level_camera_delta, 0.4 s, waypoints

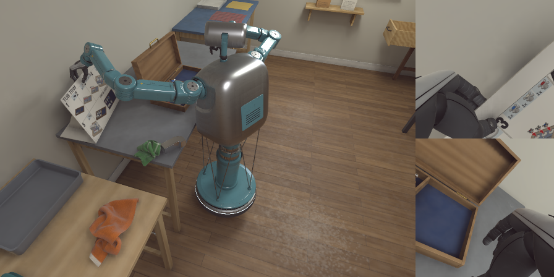R 69 801 1679, 1 100 0, -80 1 61, 40, tips 15 9 125, 15 84 125, 7 44 74. L -672 734 1201, -11 99 0, 99 11 -4, 1, tips 16 -40 122, 21 -56 124, 4 -57 124. Base. Camera 1824, 1 69 72, 100 -1 0

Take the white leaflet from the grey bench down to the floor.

R500500500500500500499t500500500i500500500m500500500 L544490498500500488504t500503502i500500501m500499501 B500500500
